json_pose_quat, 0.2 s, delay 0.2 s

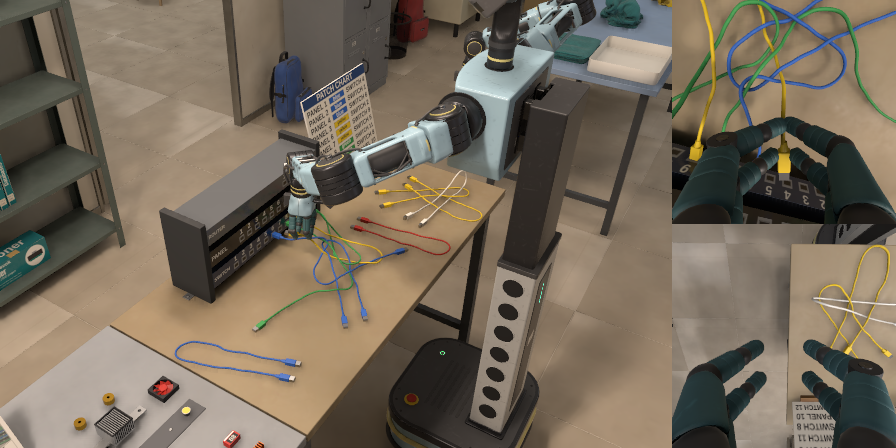R 272 -422 236, 0 0 -100, 0 100 0, 37, tips 19 -27 131, 19 27 131, -19 27 131, -19 -27 131. L 434 288 120, 0 0 -100, -33 95 0, 0, tips 18 6 130, 19 -5 126, -19 -12 130, -19 13 130. Base. Camera -419 1483 1219, 43 -69 -59, -85 -53 0
{"right": {"position": [0.272, -0.422, 0.236], "rotation": [0.001, 0.002, -1.000, -0.002], "gripper": 0.037, "thumb": [0.019, -0.027, 0.131], "index": [0.019, 0.027, 0.131], "middle": [-0.019, 0.027, 0.131], "ring": [-0.019, -0.027, 0.131]}, "left": {"position": [0.434, 0.288, 0.120], "rotation": [0.001, -0.165, 0.986, 0.000], "gripper": 0.000, "thumb": [0.018, 0.006, 0.130], "index": [0.019, -0.005, 0.126], "middle": [-0.019, -0.012, 0.130], "ring": [-0.019, 0.013, 0.130]}, "base": [0.000, 0.000, 0.000]}

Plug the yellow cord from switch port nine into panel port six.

{"right": {"position": [0.272, -0.421, 0.236], "gripper": 0.038}, "left": {"position": [0.485, 0.242, 0.142], "rotation": [-0.001, 0.025, 1.000, 0.000], "thumb": [0.018, -0.003, 0.126], "index": [0.019, 0.004, 0.122], "middle": [-0.019, 0.004, 0.122], "ring": [-0.019, -0.004, 0.122]}}
